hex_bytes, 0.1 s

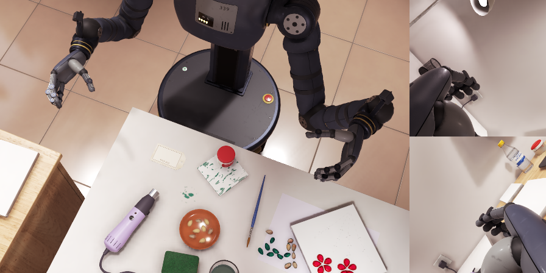R -327 1188 642, 41 -4 -91, -91 -1 -41, 81, tips 15 -1 124, 21 94 126, 4 95 125, -12 95 122, -28 95 107. L 284 1093 438, -99 -6 -15, -15 4 99, 81, tips 15 1 124, 21 -94 126, 4 -94 125, -12 -95 122, -28 -95 107. Camera 2167, 2 92 40, 100 -2 0

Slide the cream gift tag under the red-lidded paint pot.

7C67BC8678387277BC3148007EE80280081A80280081E8008007EC7FF7F77F080779385184A7B37788203178008128028007E68028007E28008008217FF7F7810808
